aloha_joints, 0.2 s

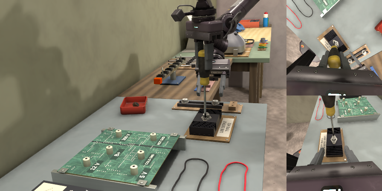R joints 74 69 -111 105 -21 25 -136, 429 -156 89, 11 78 -61, 99 -14 0, 60. L joints 124 -7 -127 94 -47 31 -131, 442 -59 201, 0 0 -100, 61 -79 0, 30. Torso joints 729. Base. Camera 421 832 397, 21 -93 -30, -98 -20 -8
[2.160, -0.113, -2.224, 1.637, -0.814, 0.534, -2.294, 0.27, 1.287, 1.210, -1.939, 1.841, -0.367, 0.433, -2.369, 0.55, 0.729, 0.000, 0.000, 0.000]

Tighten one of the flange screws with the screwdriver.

[2.120, -0.085, -2.171, 1.623, -0.896, 0.512, -2.026, 0.00, 1.286, 1.210, -1.939, 1.841, -0.366, 0.433, -2.369, 0.55, 0.730, 0.000, 0.000, 0.000]
